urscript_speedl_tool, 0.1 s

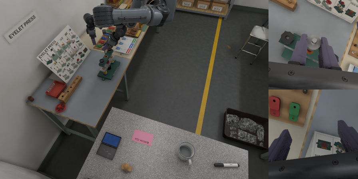R -398 984 1227, 0 100 0, 13 0 -99, 94. L -259 858 977, -69 72 4, 5 0 100, 26. Base. Camera 1919, -3 83 56, 100 4 0

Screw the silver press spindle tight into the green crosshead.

speedl(in_tool([0.000, 0.000, 0.000, 0.00, 0.00, 0.00]), a=5) # right
rq_move(0) # right
speedl(in_tool([-0.045, -0.002, 0.041, -0.07, 0.06, 0.06]), a=5) # left
rq_move(211) # left
set_base([0.000, 0.000, 0.00])
